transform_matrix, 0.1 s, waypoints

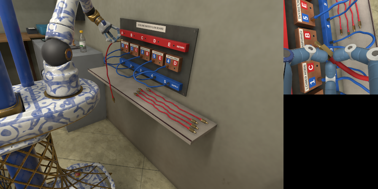R 488 253 1114, 47 -57 -67, -44 51 -74, 12, tips 0 -14 131, 12 5 132, -12 7 133. Base. Camera -92 -741 1314, 56 69 -46, 79 -61 4
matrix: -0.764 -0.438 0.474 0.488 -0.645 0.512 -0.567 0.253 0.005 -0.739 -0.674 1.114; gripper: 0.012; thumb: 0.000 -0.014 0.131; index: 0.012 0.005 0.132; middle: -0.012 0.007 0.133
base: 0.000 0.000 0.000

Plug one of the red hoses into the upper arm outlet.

matrix: -0.673 -0.507 0.538 0.503 -0.739 0.458 -0.494 0.292 0.004 -0.730 -0.683 1.092; gripper: 0.000; thumb: 0.000 -0.015 0.132; index: 0.000 0.004 0.123; middle: 0.001 0.004 0.124
